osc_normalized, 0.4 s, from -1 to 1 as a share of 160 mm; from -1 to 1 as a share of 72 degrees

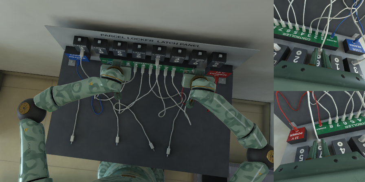R 592 -213 245, 53 -1 -85, 0 100 -1, 13. L 590 95 246, 54 1 -84, 0 100 1, 13. Base. Camera 293 -19 1203, 20 3 -98, 13 -99 0

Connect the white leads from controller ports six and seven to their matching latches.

[0.049, -0.032, -0.003, 0.001, -0.007, -0.001, 1.00, 0.054, 0.032, -0.016, 0.000, 0.000, 0.000, 1.00, 0.000, 0.000, 0.000]
